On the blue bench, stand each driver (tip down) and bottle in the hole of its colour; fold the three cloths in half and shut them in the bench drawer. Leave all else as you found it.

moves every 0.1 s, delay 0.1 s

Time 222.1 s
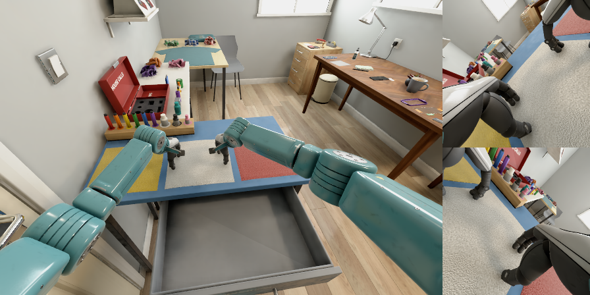C542 R497632380500600500470500595049t515515624i522579625m504580625e554571304 L450632374500600500495500400051t515486625i521420625m504421625e428583281 E492542

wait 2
Rt501499501
R500502500 L500502500
Rm500499501
Rt501498500 Lm500501500
Rm500499500
hold
Rt501498500
Rt501502500i500499500m500499500 Lt500498500i500502500
Rt501506499i499496500m500497499 Lt500492499i500505499m500502499
Rt501510499i499494500m500496500 Lt501487498i500508499m500504499
Rt501511499i500494500 Lt501485498i500509499m500505499
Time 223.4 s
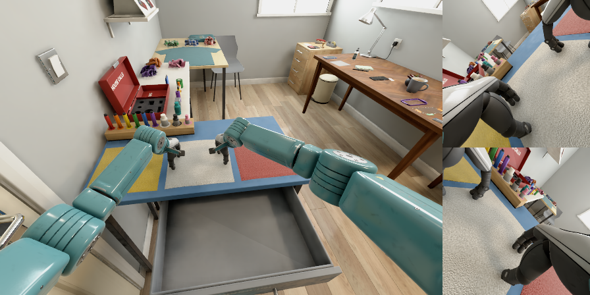C542 R497632380500600500470500595048t515515624i521578625m504579625e553571304 L450633374500600500495500400049t515485624i521422625m504421625e428583281 E492542

Rm500497500 Lt501490499m500505500
Rt500506499i500495499m500496499 Li500505500m500504500
R500502500t500502500i500497500m500496500 L499501500t499509502i500497501m500499501
Ri500497500 Lt499505502i500499501m500499501
Rm500498500 Lt499506501m500500501
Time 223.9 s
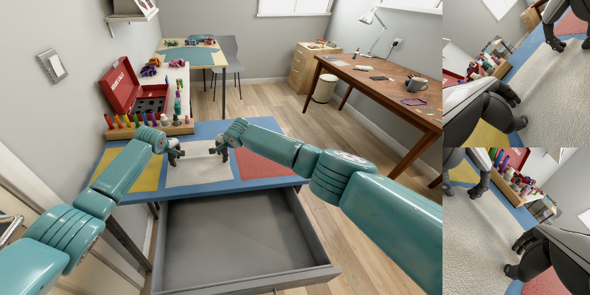C542 R497633380500600500470500595033t516525623i521573625m504574625e553571304 L450633375500600500495500400031t516473623i521428625m504427625e428583281 E492542

Rt500502500i500496500m500497500 Lt500501500i500501500m500502500
Rt500504499i500495499 Lt500497500i500502500m500501500
Rt500506499i500494499m500497500 Lt500492499i500504500m500502500
Rt500509498i500491498m500496499 Lt501487497i500507498m500503499
Rt500509498i500492498m500495499 Lt501483495i499512497m500506498
Rt501511497i500491498m500494499 Lt501486496i499512497m500506498
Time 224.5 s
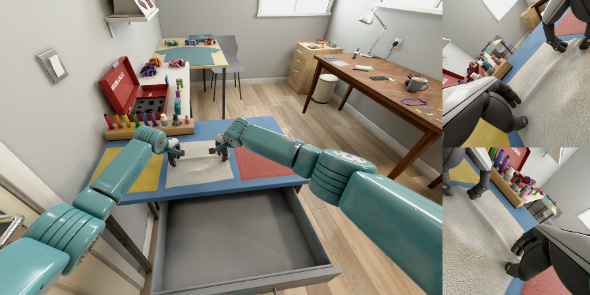C542 R497633380500600500470500595023t516530623i521567625m504570625e553571304 L450632375500600500495500400027t516470623i521430625m504428625e428583281 E492542

Rm500495499 Lt500492498m500504499
Rt500503500i500496500 Lt499514504i501494502m500499502
Rm500498500 Lt499514505i501494503m500501502
Rt499498502 Lt499510503i501493502m500499501
Rm500499501 Lt500498500i500500501
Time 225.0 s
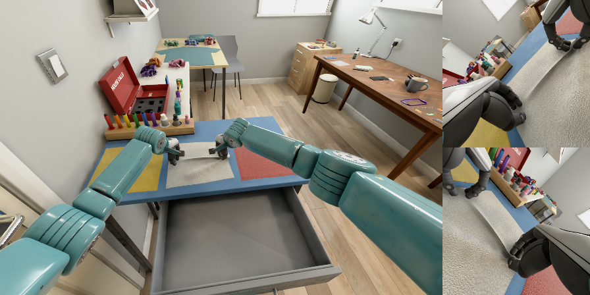C542 R497633380500600500470500595007t516539621i521559623m504563623e553571304 L450633374500600500495500400019t516468623i521436624m504433624e428583281 E492542

Rt500500501i500499500m500498500 Lt500491498i500504499m500501500
Rm500498500 Lt501486496i499508498m500503499
Rt500505499i499496500m500497500 Lt501484495i499510497m500505499
Rm500497500 Lt501488496i499509498m500505499
Lt499511504i501495502m500499501
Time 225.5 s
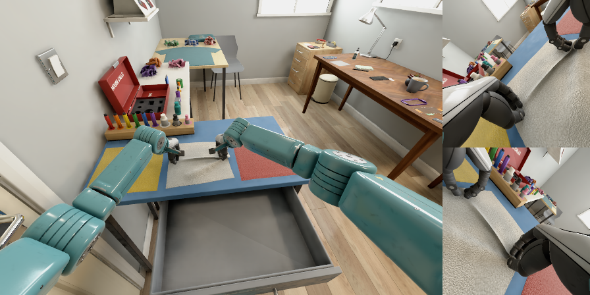C542 R497633380500600500470500595005t516539622i521558623m504561624e553571304 L450633374500600500495500400003t516457621i521442623m504435624e428583281 E492542

Rt500501500i500498500m500498500 Li501495502m500502501
Rt501506498i500495499m500496499 Lt499506504i501500502
Rt501511495i500492497m500495498 Li500501501m500503501
Rt501512496i500491497m500495499 Lt500496500i500503500m500504500
Rt501512496m500496499 Lt500494500i500505500m500504500
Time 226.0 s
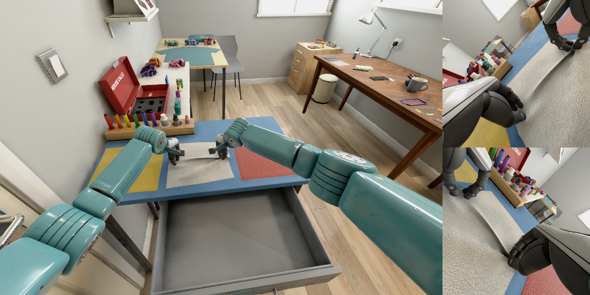C542 R497633380500600500470500595001t516541622i521556624m504557624e553571304 L450632375500600500495500400008t515463625i521441625m504438625e428583281 E492542

L500502500m500505500
Rt501513495i499490496m500496498 Lt500494499i500505500m500504500
Lt500498499i500506500m500505500
Li500505499m500505500
Li500506499m500505500
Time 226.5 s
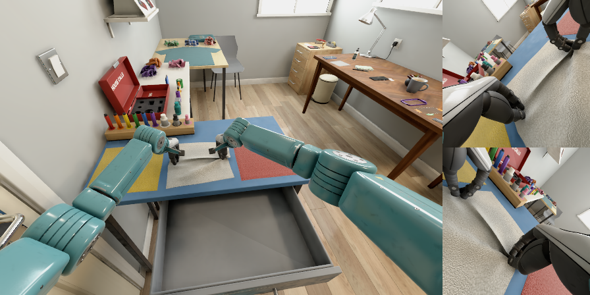C542 R497633380500600500470500595000t516542622i521556624m504556624e553571304 L450632374500600500495500400000t515461625i521447626m504445625e428583281 E492542

Lm500505500
Lm500505500
Lt501495498i499502499m500501499
Lt501487496i499506498m500503498
Lt502480493i498511495m500504497
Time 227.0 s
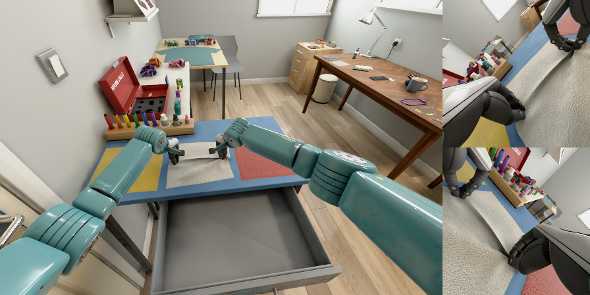C542 R497633380500600500470500595000t516542622i521556624m504556624e553571304 L450632374500600500495500400000t515461625i521451625m504451625e428583281 E492542

Lt503478491i498513494m500505497
Lt503480492
Lm501504498
hold
hold
L501498500
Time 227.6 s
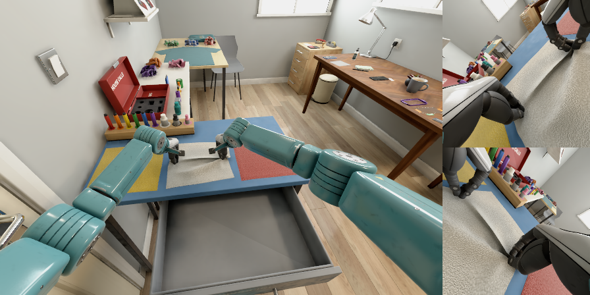C542 R497633380500600500470500595000t516542622i521556624m504556624e553571304 L450633374500600500495500400000t513457624i520451625m504452624e428583281 E492542

L502496500t504482493
L504495500t503490496i501506497m500498499
L504495501t502507500i501491501m500489501
Lt502517501i501483501m500485501
Lt501519501i501484501m500482502
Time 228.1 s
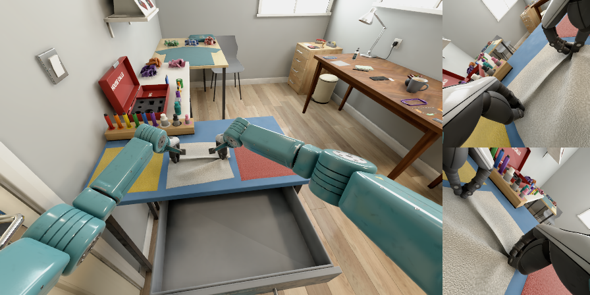C542 R497633380500600500470500595000t516542622i521556624m504556624e553571304 L451631374500600500495500400000t514457623i521449625m504448624e428583281 E492542

L500500500i500487500m500488501
Lm500494500
Lt500502500
hold
Lt500503500i500497500m500497500
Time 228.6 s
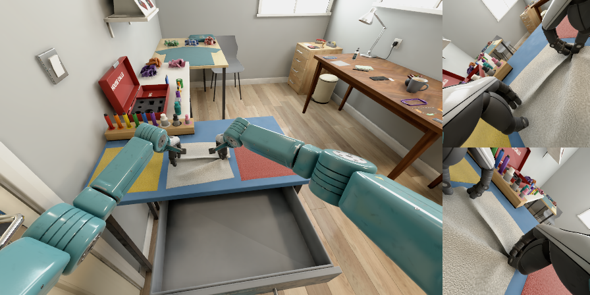C542 R497633380500600500470500595000t516542622i521556624m504556624e553571304 L452631374500600500495500400030t515476624i521431626m504431625e428583281 E492542

Lt500508500i500491500m500491500
Lt500513500i500486500m500486500
Lt500514500i500486500m500486500
hold
hold
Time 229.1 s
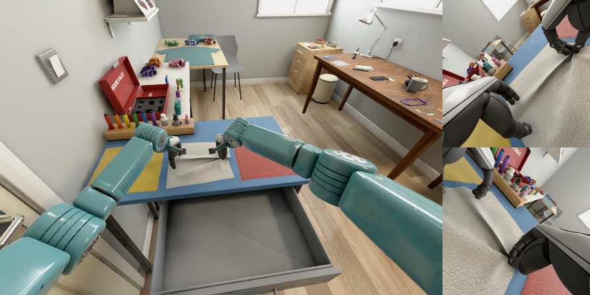C542 R497633380500600500470500595000t516542622i521556624m504556624e553571304 L452631374500600500495500400059t515490624i521416626m504416625e428583281 E492542

hold
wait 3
L500503500
L500505500
L500505500
L500504500
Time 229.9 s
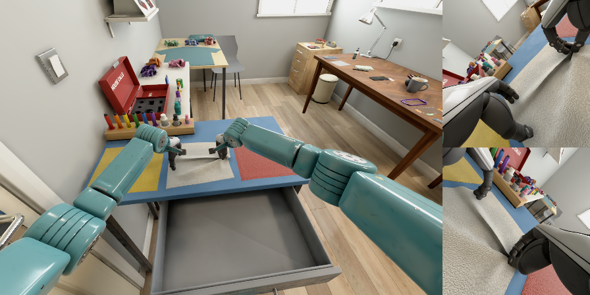C542 R497633380500600500470500595000t516542622i521556624m504556624e553571304 L451632374500600500495500400064t515493624i521414626m504414625e428583281 E492542

L500504500
L500503501
L500503500
hold
hold
